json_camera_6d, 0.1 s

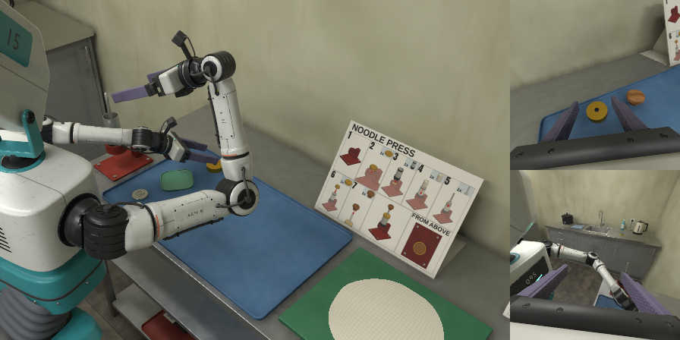R -296 -205 1266, -83 9 54, 45 -46 76, 128. L -158 -55 1747, 74 16 65, 50 52 -69, 78. Base. Camera 1880, 0 -80 -60
{"right": {"position": [-0.296, -0.205, 1.266], "rotation": [-0.321, -0.882, -0.346, 0.449, -0.463, 0.764], "gripper": 0.128}, "left": {"position": [-0.158, -0.055, 1.747], "rotation": [0.450, -0.838, -0.308, 0.497, 0.522, -0.693], "gripper": 0.078}, "base": [0.000, 0.000, 0.000]}

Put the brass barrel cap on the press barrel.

{"right": {"position": [-0.296, -0.205, 1.266], "rotation": [-0.321, -0.882, -0.346, 0.449, -0.463, 0.764], "gripper": 0.128}, "left": {"position": [-0.154, -0.042, 1.761], "rotation": [0.451, -0.838, -0.307, 0.498, 0.522, -0.693], "gripper": 0.078}, "base": [0.000, 0.000, 0.000]}
